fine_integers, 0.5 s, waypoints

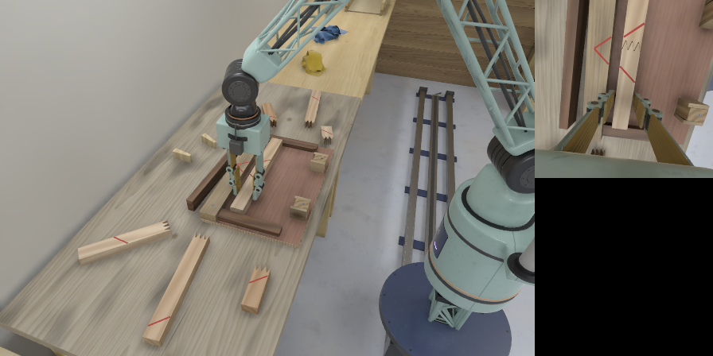R 736 220 50, 0 0 -100, -100 0 0, 48. Base. Camera 412 946 786, 25 -71 -66, -94 -34 0
73602,21959,4969,22230,-22166,71,4800,0,0,0

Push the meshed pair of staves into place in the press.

73651,21966,5571,22231,-22153,109,4435,9,-13,0
